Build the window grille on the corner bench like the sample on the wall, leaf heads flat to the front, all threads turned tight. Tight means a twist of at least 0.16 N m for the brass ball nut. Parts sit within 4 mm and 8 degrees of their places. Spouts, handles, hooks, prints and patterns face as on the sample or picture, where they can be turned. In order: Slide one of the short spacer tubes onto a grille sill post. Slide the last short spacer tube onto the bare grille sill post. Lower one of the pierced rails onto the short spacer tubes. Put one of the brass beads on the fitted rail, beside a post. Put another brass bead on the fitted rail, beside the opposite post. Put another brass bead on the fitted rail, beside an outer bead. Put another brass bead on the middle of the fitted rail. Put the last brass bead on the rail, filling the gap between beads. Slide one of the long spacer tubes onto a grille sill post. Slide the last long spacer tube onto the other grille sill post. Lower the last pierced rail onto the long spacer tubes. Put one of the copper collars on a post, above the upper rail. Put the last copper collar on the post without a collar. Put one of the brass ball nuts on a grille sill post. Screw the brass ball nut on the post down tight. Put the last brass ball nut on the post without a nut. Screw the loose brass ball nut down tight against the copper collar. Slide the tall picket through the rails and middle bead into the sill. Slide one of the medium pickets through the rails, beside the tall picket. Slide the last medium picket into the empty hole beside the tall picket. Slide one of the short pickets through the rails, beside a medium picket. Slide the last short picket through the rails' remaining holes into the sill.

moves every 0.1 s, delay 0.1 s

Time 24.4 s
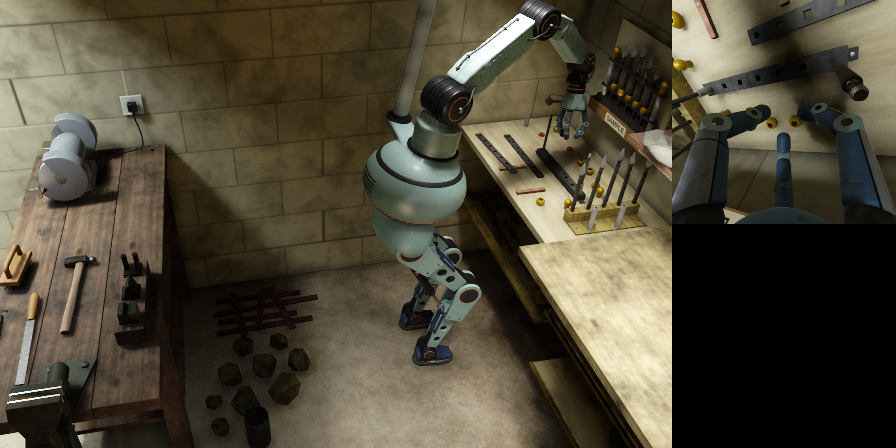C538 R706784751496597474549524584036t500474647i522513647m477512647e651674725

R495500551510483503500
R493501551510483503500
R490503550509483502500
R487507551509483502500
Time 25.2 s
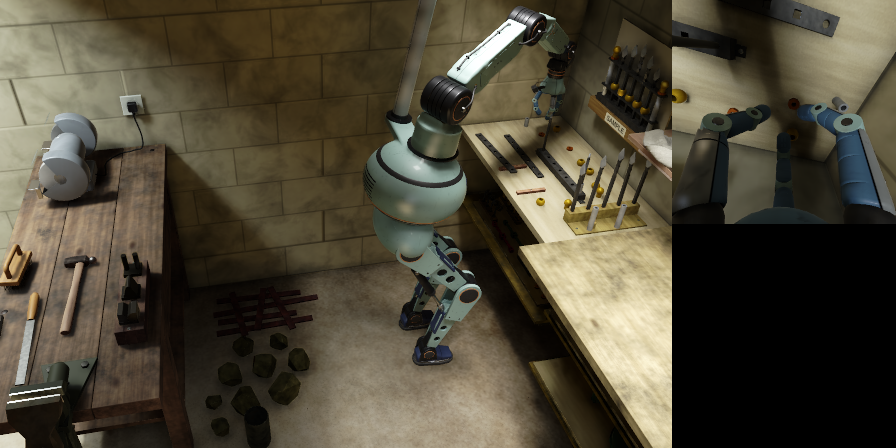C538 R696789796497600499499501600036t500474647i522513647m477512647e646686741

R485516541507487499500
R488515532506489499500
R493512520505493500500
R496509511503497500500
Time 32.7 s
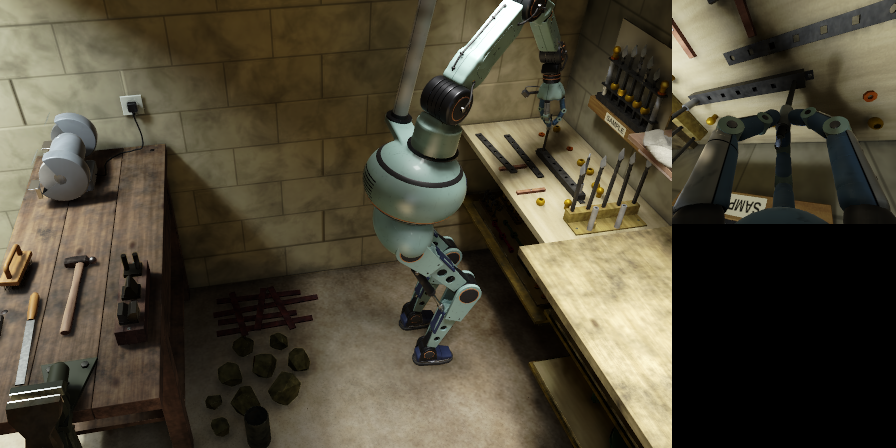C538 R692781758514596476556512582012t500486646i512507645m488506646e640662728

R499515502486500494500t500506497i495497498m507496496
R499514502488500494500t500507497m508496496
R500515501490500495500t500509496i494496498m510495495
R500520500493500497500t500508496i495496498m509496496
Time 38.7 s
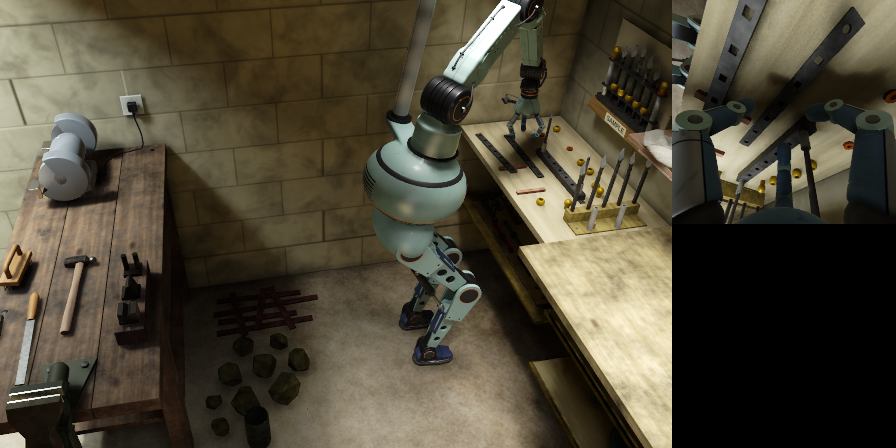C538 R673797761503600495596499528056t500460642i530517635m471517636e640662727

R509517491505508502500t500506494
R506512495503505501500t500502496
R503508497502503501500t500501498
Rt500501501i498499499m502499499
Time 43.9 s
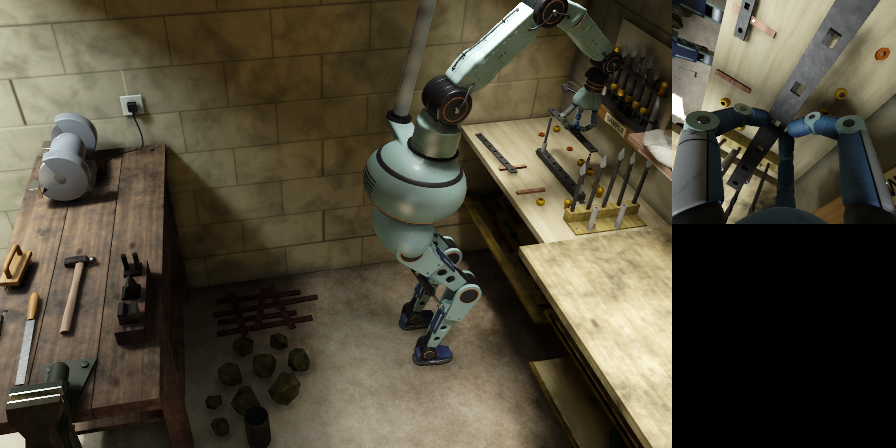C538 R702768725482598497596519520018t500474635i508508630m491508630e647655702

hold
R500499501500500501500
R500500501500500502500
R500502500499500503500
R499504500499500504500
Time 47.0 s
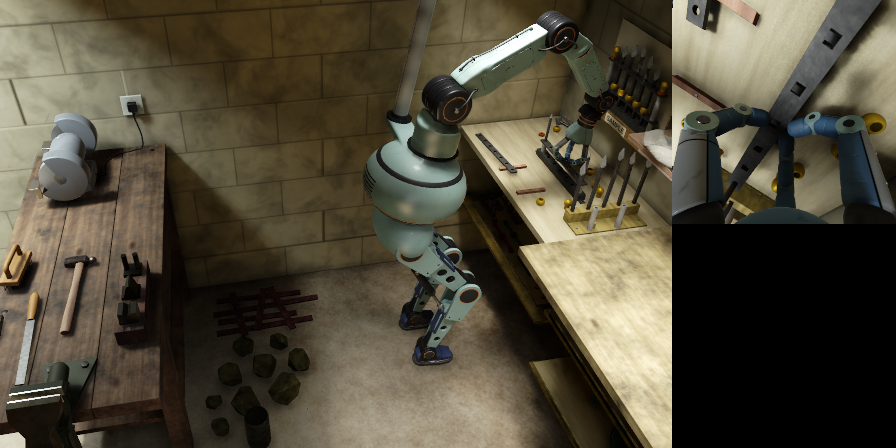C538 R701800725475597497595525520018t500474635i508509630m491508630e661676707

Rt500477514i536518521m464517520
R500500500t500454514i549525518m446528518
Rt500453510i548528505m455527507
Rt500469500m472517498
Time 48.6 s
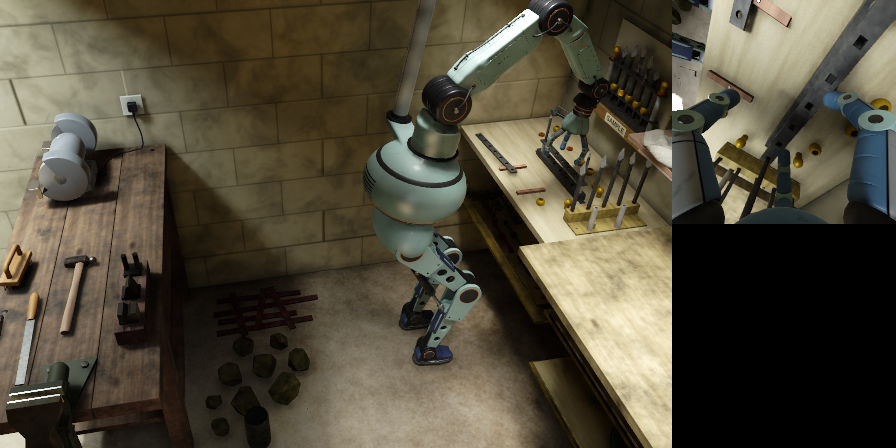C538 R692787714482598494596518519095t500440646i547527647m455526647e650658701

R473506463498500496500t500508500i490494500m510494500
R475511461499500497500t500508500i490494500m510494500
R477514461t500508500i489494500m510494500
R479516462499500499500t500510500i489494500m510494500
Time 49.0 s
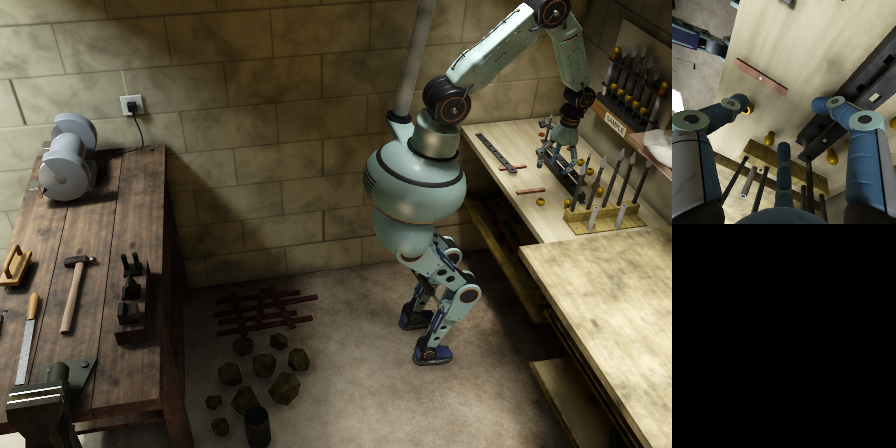C538 R681791698487599492597514519070t500450647i535520647m466519647e647653694

R481517465499500499500t500512500i489494500m511494500
R484516470499500499500t500512500i495498500m504498500
R487514476t500512500i495497500m505498500
R491512483t500512500
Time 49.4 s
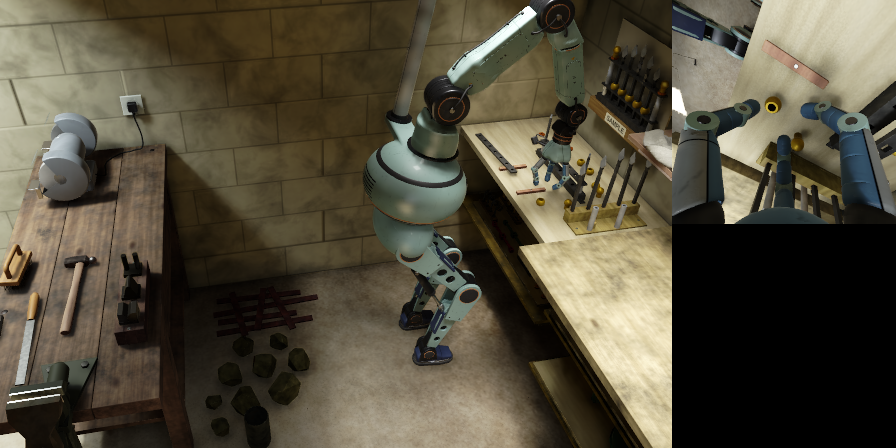C538 R674798684489599491597513519048t500465647i526515647m474515647e650654688

R495509491t500502499i495497498m505497498
R498505496t500507497i487492495m513492495
R500502499500500499500t500503499i496498499m503498499
Rt500511498i491495497m509495497
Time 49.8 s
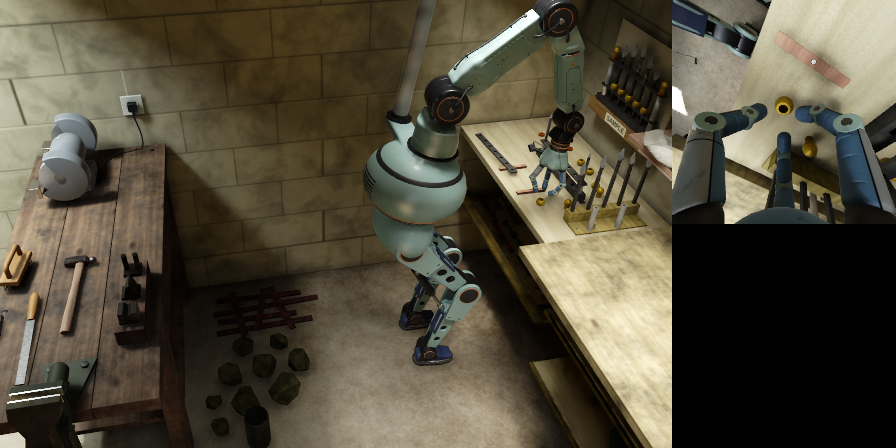C538 R673800682489599491597512519028t500473645i517509644m484510644e651656687

Rt500500502i507504503m493504503
hold
R500503500t500496502
R499508499i503502501
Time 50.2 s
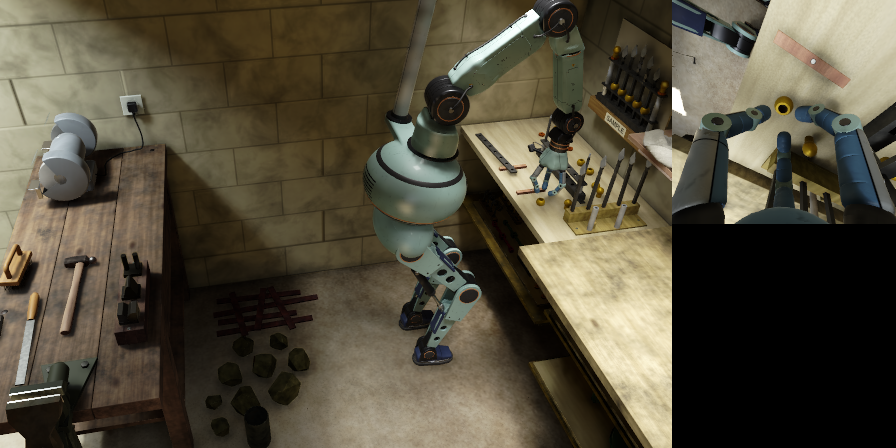C538 R673801682490599491597512519036t500473646i522513646m478513646e651656687

R498515498
R498521498
R498521498
R499515498
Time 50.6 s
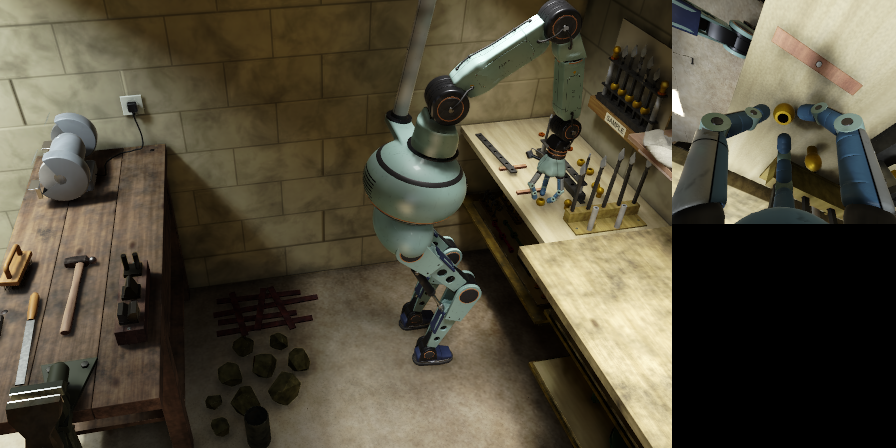C538 R672809681489599491597512519038t500473647i523513647m477514647e656662687

R499508499
R499503500
hold
hold
Rt500512500i490494500m510494500
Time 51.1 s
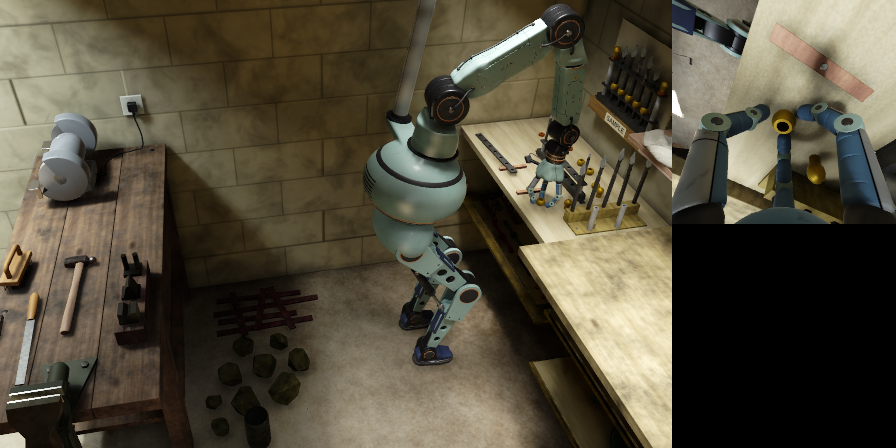C538 R672811681490599491597512519038t500473647i523513647m477514647e658664687

hold
Rt500505499i497498499m503498499
Rt500503498i495497497m506497497
R500501500t500506496i490494494m510494494
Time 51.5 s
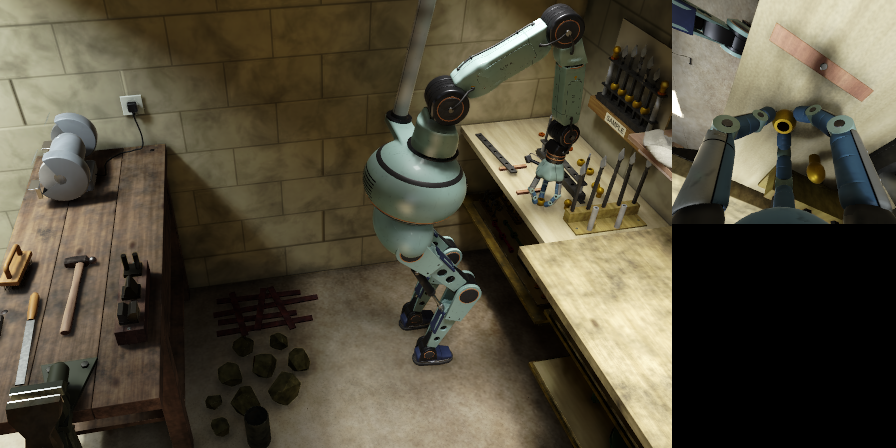C538 R672811681490599491597512519026t500480647i518511647m482511647e658664687

Rt500508496i488493494m512493494
R500496500m511494495
R500490500
R502480504500497500500
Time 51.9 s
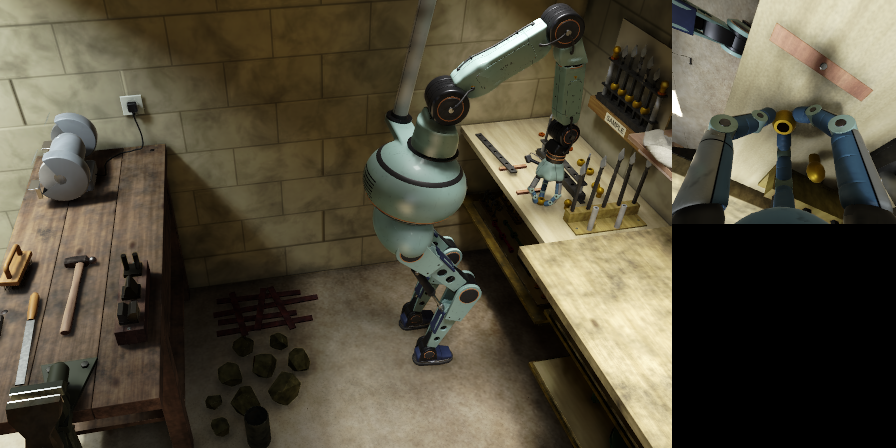C538 R672809681490599491597512519024t500481646i518510646m482510646e657662687

R506468511499492500500
R510460520499488499500
R513459527499486499500
R518461530499486500500
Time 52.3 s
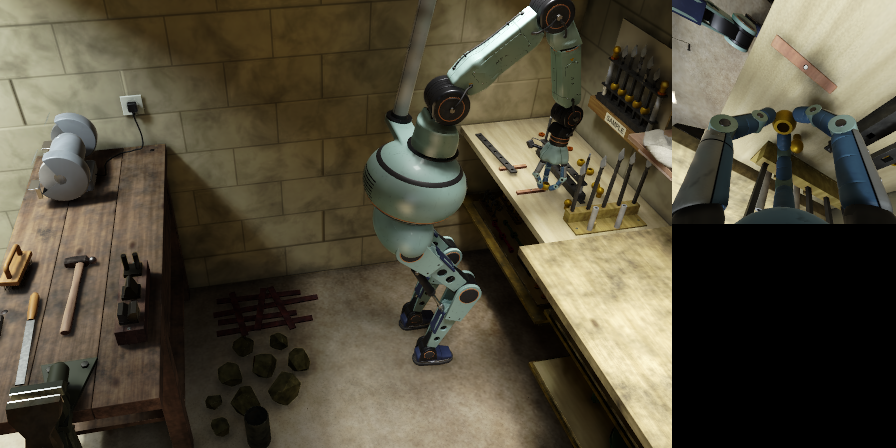C538 R675793688493599488593511534024t500481646i518510646m483510646e646651691

R524465531499486500500
R530471530499486500500
R535479526499487500500
R538491517500488500500
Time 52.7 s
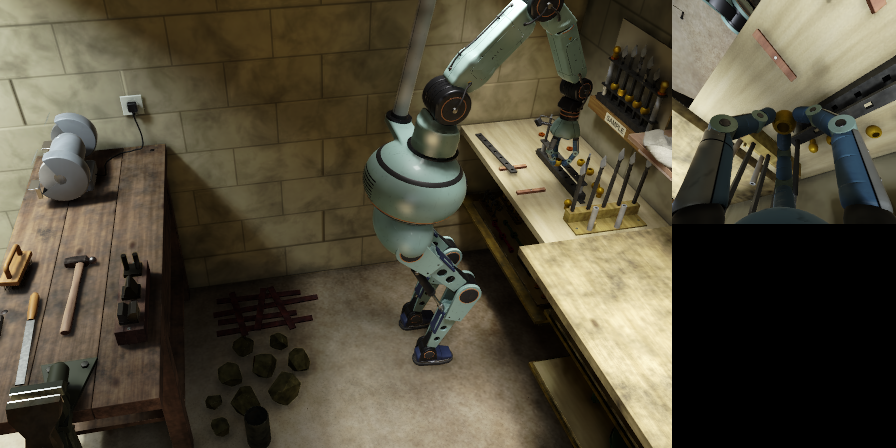C538 R688780701495599485584512552024t500481646i518510646m483510646e642648696

R541504508501488501500
R535514501502490501500
R525520498502493501500
R514523497501496501500
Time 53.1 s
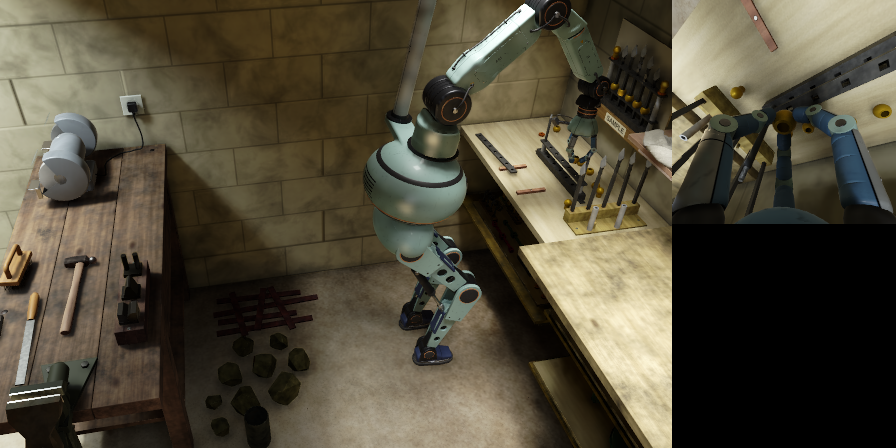C538 R702785703495599487576512564024t500481646i518510646m483510646e650657697

R505523499
R501519500
R500514500
R500508500
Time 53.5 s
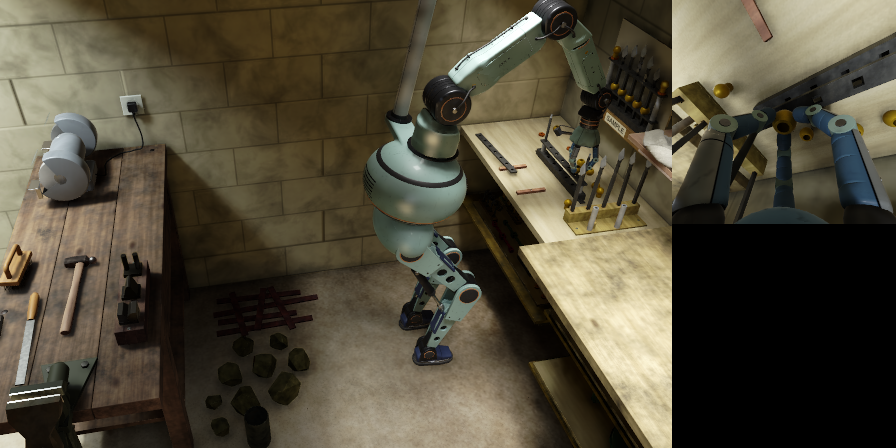C538 R704793703495599487574513566024t500481646i518510646m483510646e655663698

R500503500
Ri488495495
hold
hold
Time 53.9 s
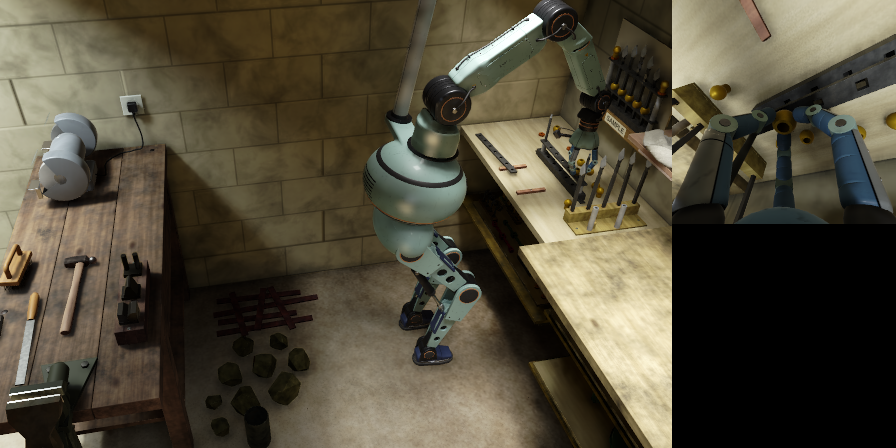C538 R704794703495599487575512566024t500481646i517510646m482510646e655663698

Rt500503499i494497498m505497498
Rt500499500i500499500m501500500
Rt500498500i502501500m498501500
Rt500496500i504502500m497502500
Rt500495500i504503500m496503500
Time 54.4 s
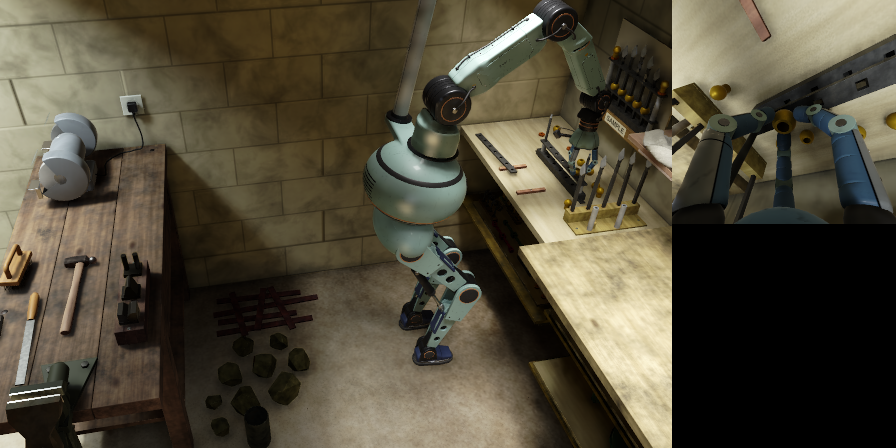C538 R704794703495599487575512566028t500479646i519511647m481511647e655663698

Rm496502500
Rt500497500
hold
R500497500
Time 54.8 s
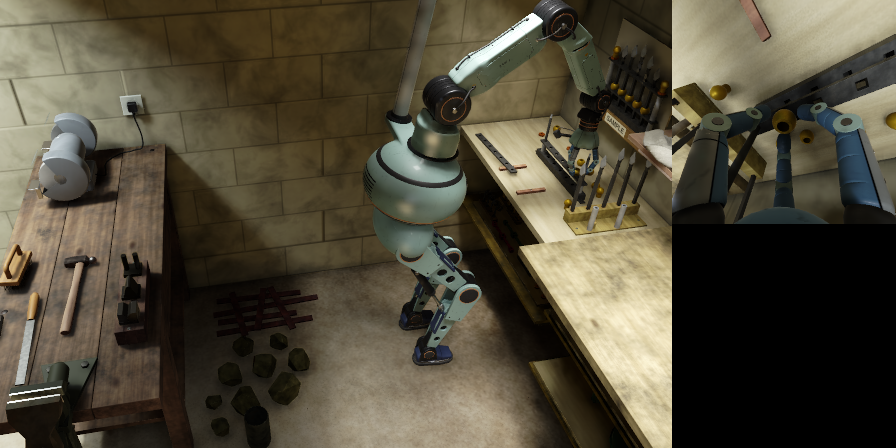C538 R704794703495599487575512566037t500474646i523513647m477513647e655663698

R500491500
R500486502
R500485507501500499500
R501487518501499499500
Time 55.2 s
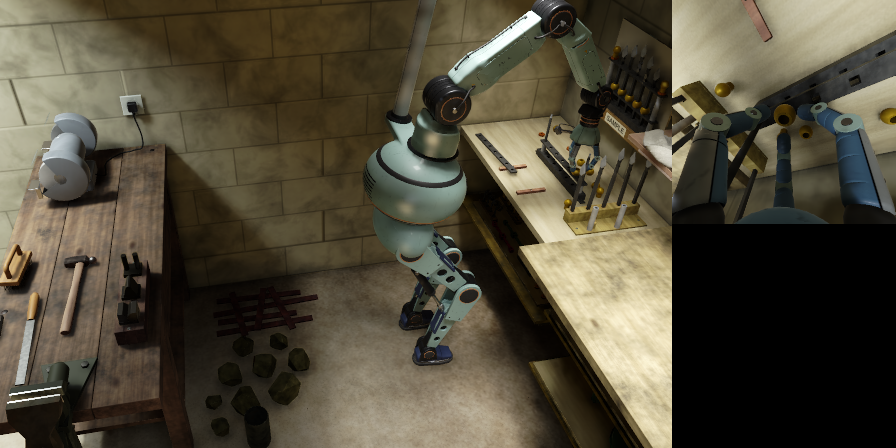C538 R704789704496599488575511566037t500474646i523513647m477513647e653660698

R502489532502498499500
R503490544503497499500
R503492551503496499500
R504494554503496499500
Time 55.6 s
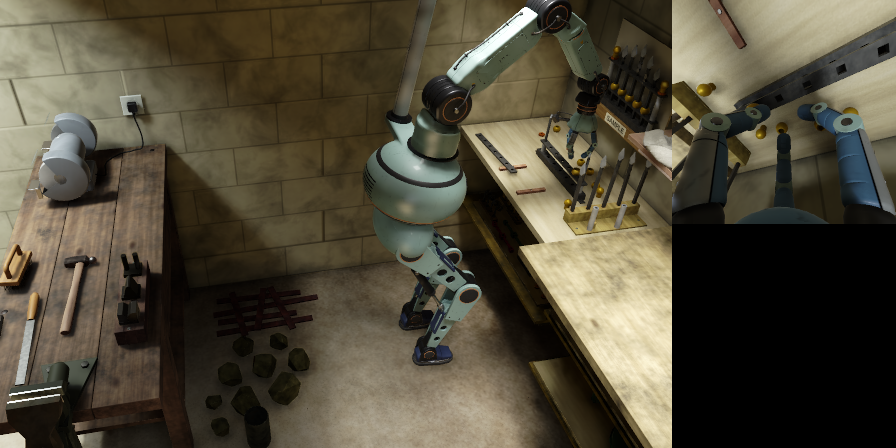C538 R705785722498600491572508569037t500474646i523513647m477513647e650659705

R505495554503496499500
R505497554504496499500
R505500554504496498500
R506504554505495498500
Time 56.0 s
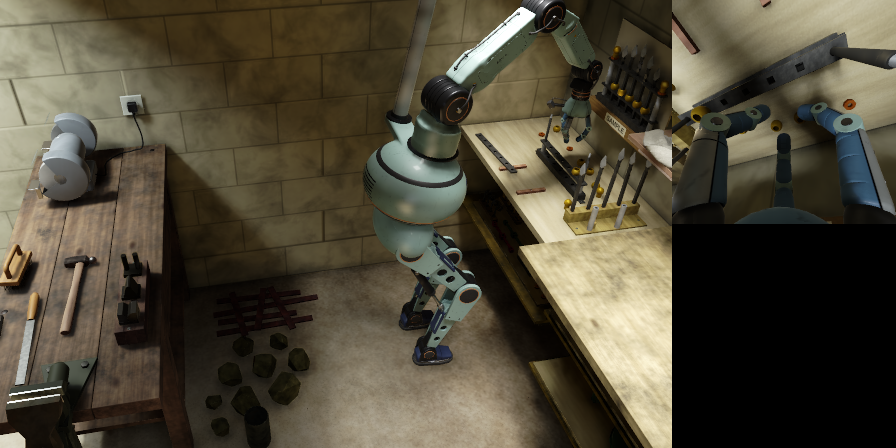C538 R707783745500600495568504574037t500474646i523513647m477513647e650664714

R507509553505494498500
R508512552505494497500
R508512552506495497500
R508513551505496497500
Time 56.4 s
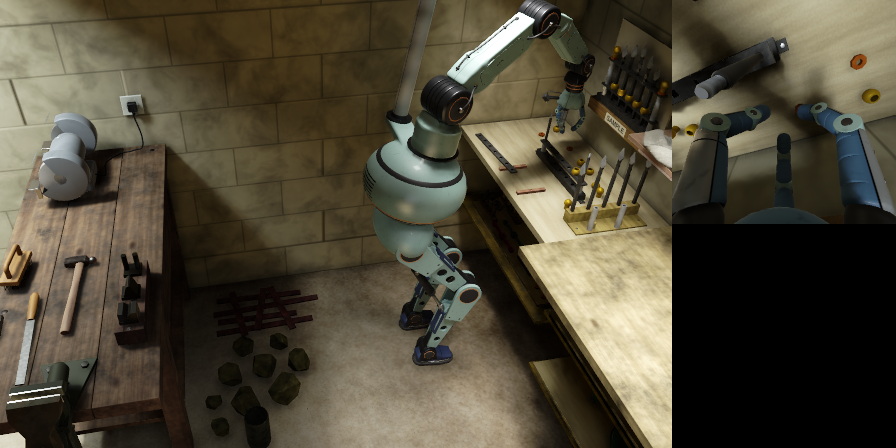C538 R710788768503600502561496579037t500474646i523513647m477513647e652674724

R509514551505496497500
R510514551505496498500
R511515550505497498500
R511515543504498498500
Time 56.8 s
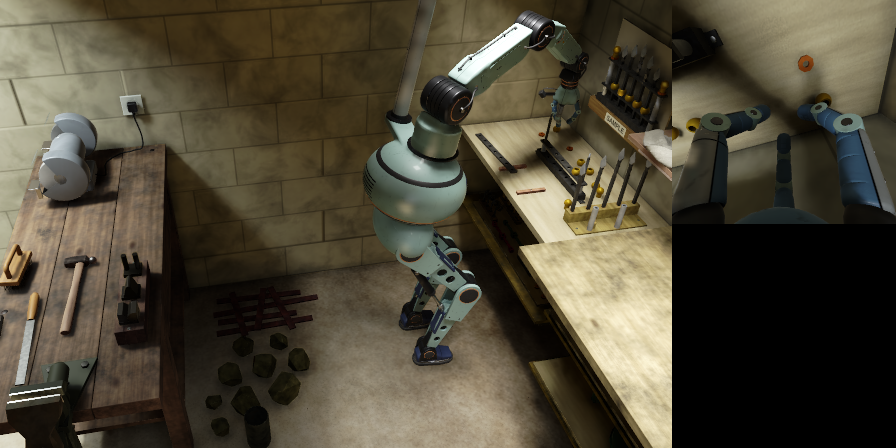C538 R714794791506599509557490582037t500474646i523513647m477513647e653689735

R509515536503498498500
R506513526503498499500
R504510515502499499500
R502506507
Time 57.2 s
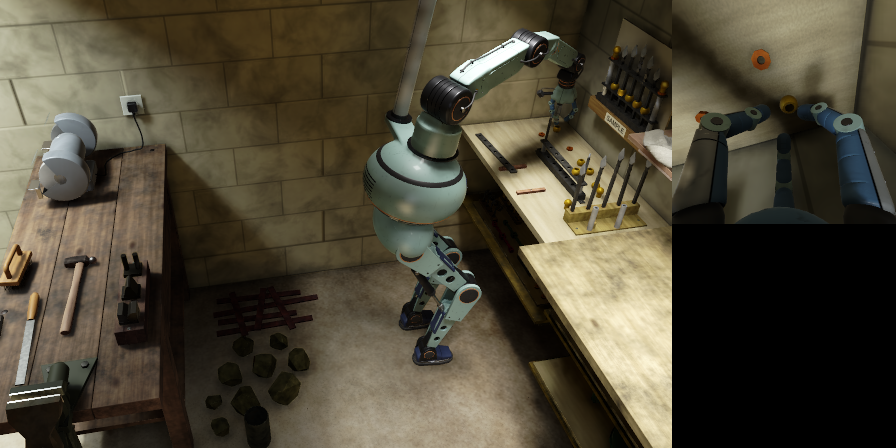C538 R716799802507599512555486583037t500474646i523513647m477513647e653704740

R501503503
hold
hold
hold
R501506500
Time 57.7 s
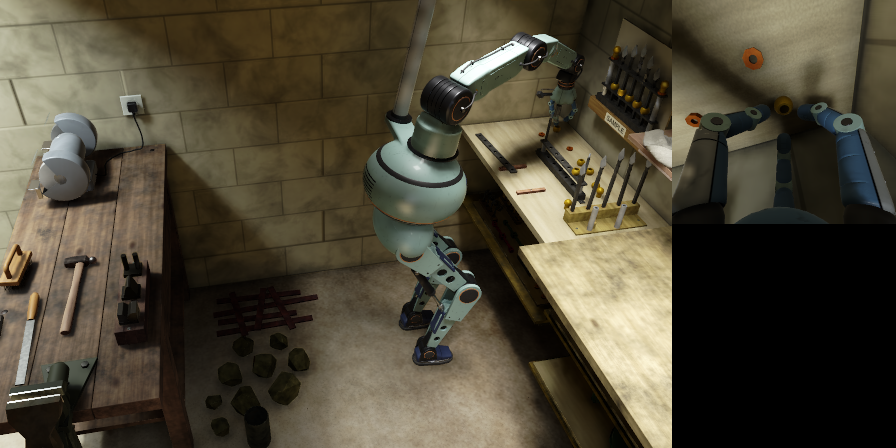C538 R717800803507599512555486583037t500474646i523513647m477513647e653705741

R501513501
R502520501
R502522502
R501518502
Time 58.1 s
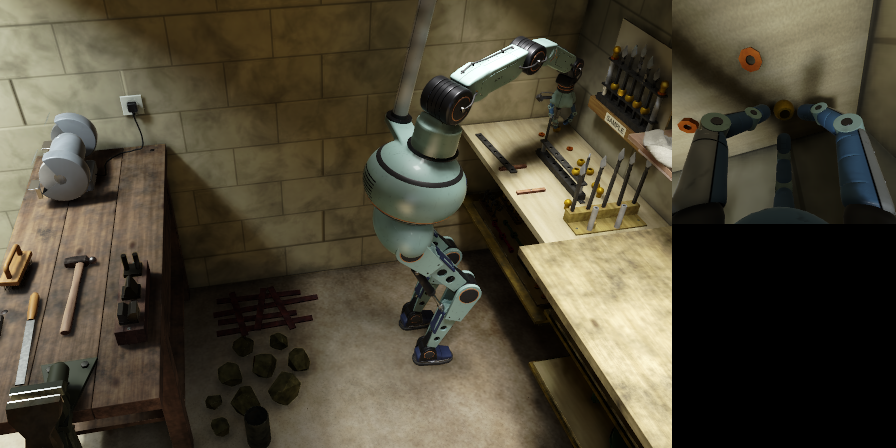C538 R717806803507599512555486583037t500474646i523513647m477513647e653713741

R501512502
hold
hold
R500500500
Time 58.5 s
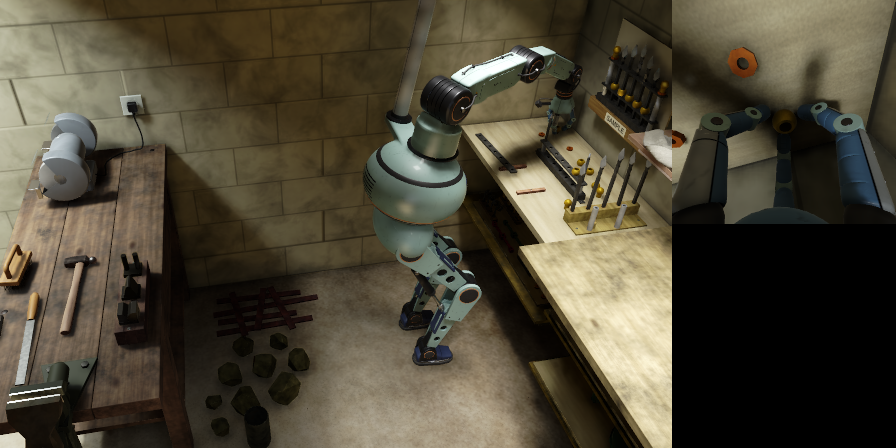C538 R718810804507599512555486583037t500474646i523513647m477513647e653717742

hold
Rt500505501i494496500m506497500
Rt500511501i489494500m511494500
Rt500512500
Rt500503499i495497498m504498498
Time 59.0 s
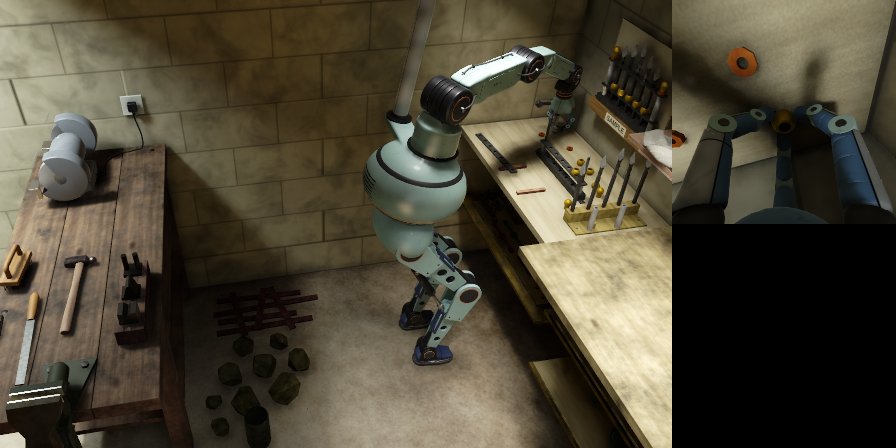C538 R718810804507599512555486583025t500480648i518510648m482511648e653716742

Rt500504496i492495494m508495494
Rt500506495i489493492m511493493
Ri489494494m511494494
R500494500i490495495m510496495
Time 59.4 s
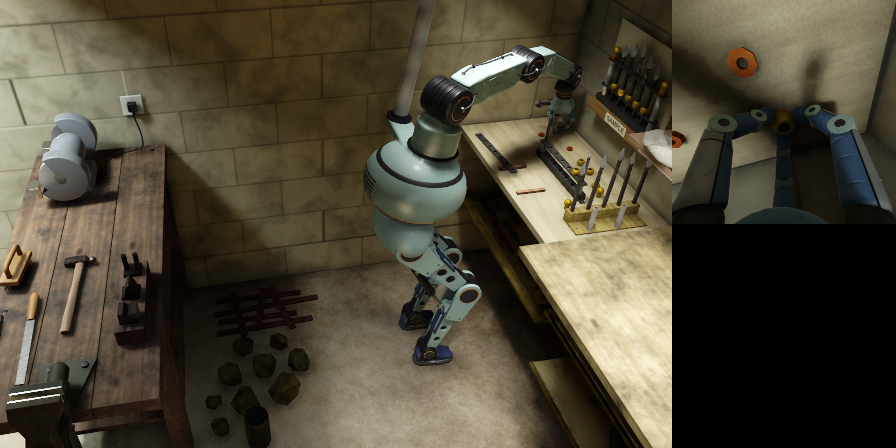C538 R718811804507599512555486583024t500479646i517509646m482509646e653717742

R500488498
R498483491501498500500
R495480482501496500500
R492474470501494500500
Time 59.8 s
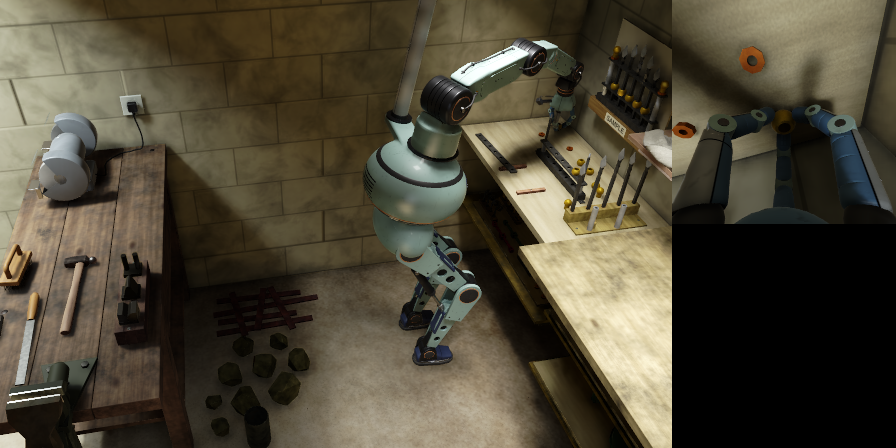C538 R717804800507599514552485584024t500480646i517509646m483510646e654705739

R489472461500492500500
R489471456500491500500
R490472455501490501500
R493473454501490501500
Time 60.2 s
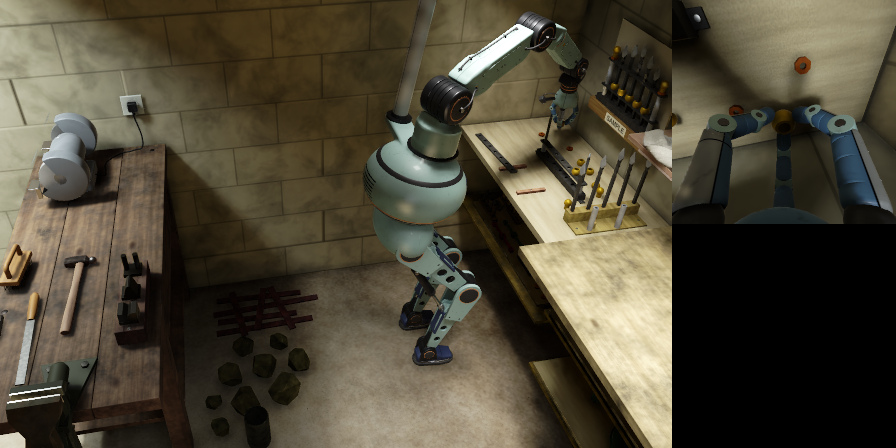C538 R712792783506599516541483590024t500480646i517509646m483510646e653680728

R496473454500490501500
R499474454500490501500
R500476453501490501500
R496480452502490502500
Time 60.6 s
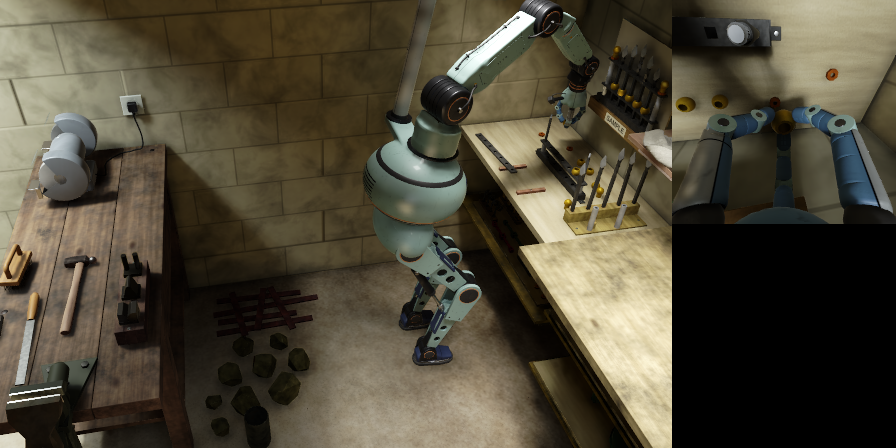C538 R712781763503598518527481594024t500480646i517509646m483510646e651666716

R489484453502490502500
R482491460501490501500
R476499470500491500500
R472510485497492499500
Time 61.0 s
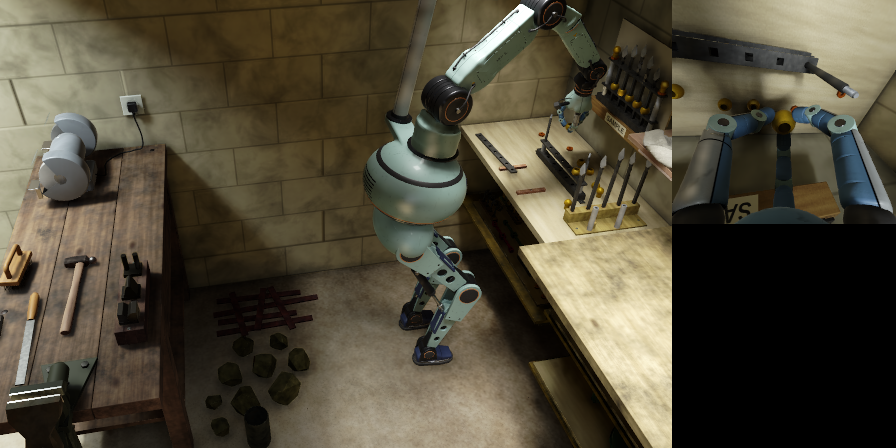C538 R703778745500598521512479597024t500480646i517509646m483510646e647656706

R472519497495494499500
R477523504496496499500
R485524506497497499500
R493523504
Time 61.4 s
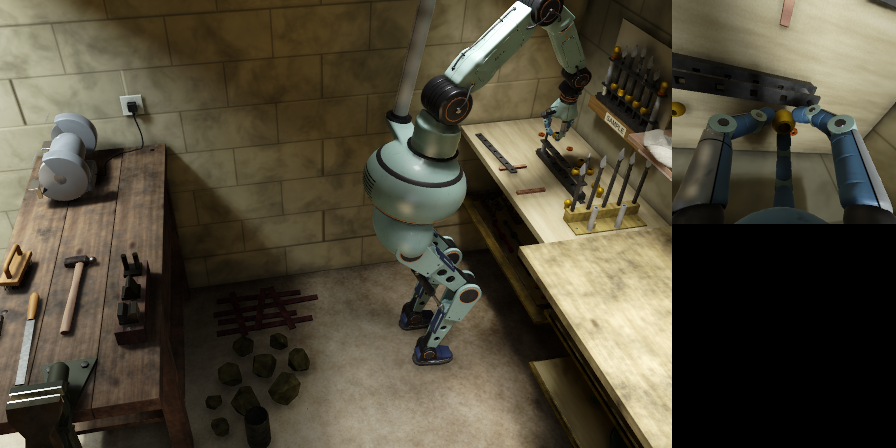C538 R695786746501599516506484599024t500480646i517509646m483510646e646657709

R498522501
R500516500
R500510500
R500505500
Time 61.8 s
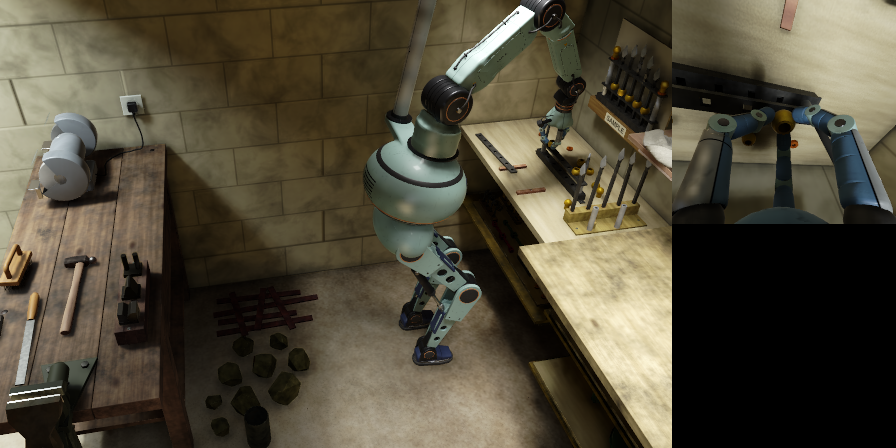C538 R694794746500599515506485599024t500480646i517509646m483510646e649661711

hold
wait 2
R500500501
hold
R501500501501500501500
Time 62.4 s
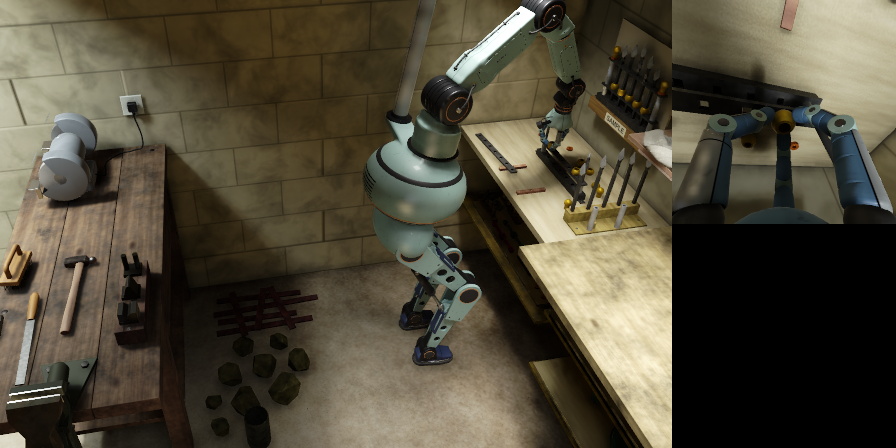C538 R694794746500599515506485599024t500480646i517509646m483510646e650662711

R501500501
R500500501
hold
hold
